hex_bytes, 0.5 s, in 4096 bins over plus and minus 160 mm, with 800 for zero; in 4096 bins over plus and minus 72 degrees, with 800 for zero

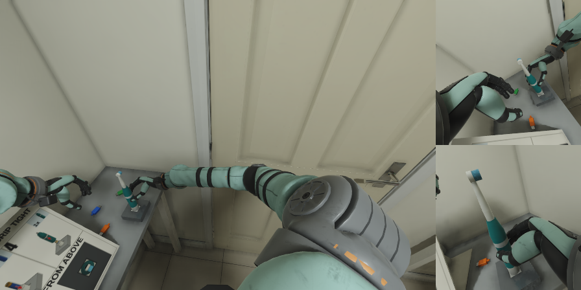R -319 574 386, -66 44 -60, -67 1 74, 21, tips 13 24 104, 17 57 105, 4 57 105. L -383 444 289, 17 99 1, 11 -1 -99, 33, tips 13 -17 104, 21 -62 106, 5 -62 106. Base. Camera 677, 0 64 77, 100 -1 0

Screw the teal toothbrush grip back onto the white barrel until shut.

8167E580C4788049B4EE68008008008008008008008008007FD7FB802800800800976800800800800800800800800800801801801
